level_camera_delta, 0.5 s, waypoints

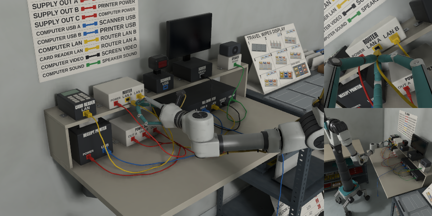R -86 584 1272, -69 9 72, 38 89 25, 2, tips 0 -9 200, 6 3 199, -6 3 200. Base. Camera 1621, 0 42 91, 100 1 0

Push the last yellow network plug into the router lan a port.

R490501510503501502498t500505498i493495497m506495497 B500500500
